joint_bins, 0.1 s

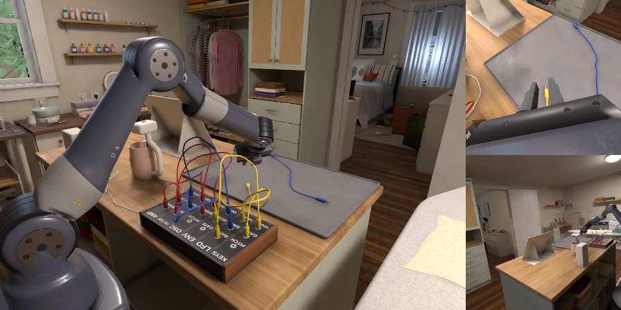R joints 10 46 71 58 50 76, 688 37 115, 48 57 -66, 83 -55 13, 23. Torso joints 459. Base. Camera -20 -544 470, 69 64 -34, 68 -74 -1

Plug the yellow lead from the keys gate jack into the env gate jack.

127 134 129 132 124 131 52 128 128 128 128
